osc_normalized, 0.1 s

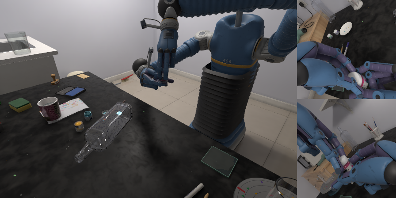R 898 82 203, -17 98 -5, 98 17 7, 9, tips 16 30 145, 15 70 142, 6 37 72, -9 36 58. L 916 72 238, -2 -2 -100, -75 -66 2, 30, tips 15 -20 145, 24 -65 142, 6 -64 142, -9 -36 57. Camera 1340 444 459, -59 -63 -50, -72 69 -1

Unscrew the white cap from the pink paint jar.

[0.000, -0.001, 0.000, 0.000, 0.000, 0.000, 1.00, 0.000, 0.000, 0.000, 0.000, 0.000, 0.000, 0.000, 0.000, 0.000, 0.000, 0.000, 0.000, 0.001, -0.001, 0.003, 0.008, -0.004, 0.277, 0.75, 0.000, 0.000, 0.000, 0.000, 0.000, 0.000, 0.000, 0.000, 0.000, 0.000, 0.000, 0.000]
